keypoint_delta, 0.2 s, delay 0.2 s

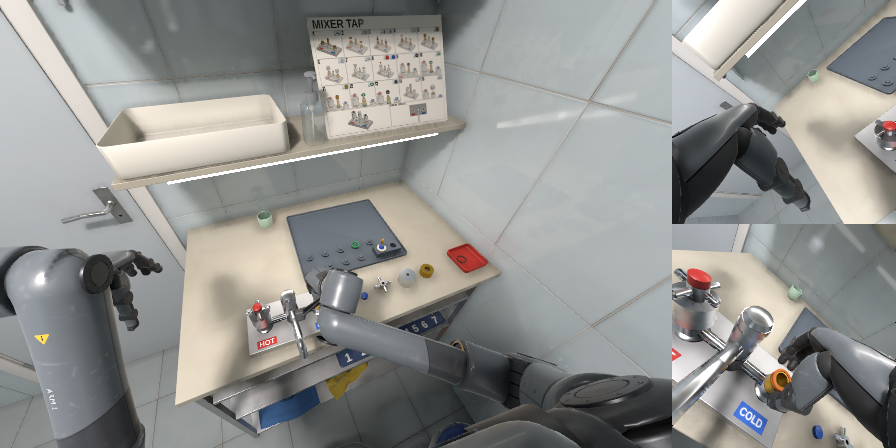R -49 605 354, -2 100 2, -41 -3 91, 46, tips 17 15 124, 26 77 125, 6 77 125, -13 40 63. L -367 410 249, 0 100 0, 26 0 -96, 96, tips 17 13 122, 29 -106 123, 6 -107 125, -18 -107 121. Base. Camera 682, 0 68 73, 100 0 0

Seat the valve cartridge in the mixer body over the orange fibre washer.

R500491499498500504502500496t500501500i500500500m500500500r500500503 L500500500 B500500500
